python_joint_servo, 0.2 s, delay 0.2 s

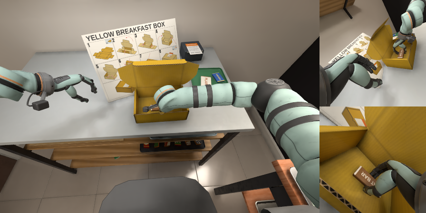R joints 71 35 -81 102 59 -90 117, 489 -36 876, 0 0 -100, 100 2 0, 32, tips 13 18 104, 17 62 105, 4 62 105. L joints 129 85 -146 126 36 -1 78, 438 218 1038, 6 -28 -96, -81 55 -22, 28, tips 13 -19 105, 18 -60 105, 3 -60 105. Torso joints 285. Base. Camera 112 -4 1403, 58 -4 -81, -7 -100 1
right.servo_j([1.233, 0.607, -1.420, 1.779, 1.025, -1.574, 2.045])
right.gripper.move(0.032)
right.move_thumb(0.013, 0.018, 0.104)
right.move_index(0.017, 0.062, 0.105)
right.move_middle(0.004, 0.062, 0.105)
left.servo_j([2.249, 1.489, -2.541, 2.194, 0.635, -0.015, 1.365])
left.gripper.move(0.028)
left.move_thumb(0.013, -0.019, 0.105)
left.move_index(0.018, -0.060, 0.105)
left.move_middle(0.003, -0.060, 0.105)
torso.move(0.285)
base.move(0.000, 0.000, 0.000)

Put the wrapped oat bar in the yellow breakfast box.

right.servo_j([1.325, 0.656, -1.353, 1.866, 1.195, -1.694, 2.065])
right.gripper.move(0.037)
right.move_thumb(0.013, 0.016, 0.104)
right.move_index(0.017, 0.066, 0.105)
right.move_middle(0.004, 0.066, 0.105)
left.servo_j([2.250, 1.490, -2.541, 2.196, 0.635, -0.016, 1.365])
left.gripper.move(0.027)
left.move_thumb(0.012, -0.020, 0.104)
left.move_middle(0.003, -0.060, 0.106)
